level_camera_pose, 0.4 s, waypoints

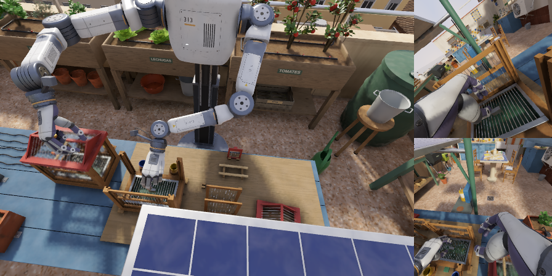R -399 554 373, 56 83 -5, -29 14 -95, 29, tips 15 25 125, 24 69 126, 6 69 125, -10 40 66, -21 39 59. L -210 783 344, -13 96 -26, 10 27 96, 25, tips 15 -27 124, 24 -67 125, 6 -67 126, -10 -40 66, -22 -40 59. Base. Camera 923, 2 81 59, 100 -3 0
R400639343556583495471514405029t500500500i500500500m500500500r500500500l500500500 L448696336487596474510527596025t500500500i500500500m500500500r500500500l500500500 B500500500

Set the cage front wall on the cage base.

R400638343556583495471514405029i500500499 L451669335486596476510526596024t500500501i500501500m500501500r500500499l500500499
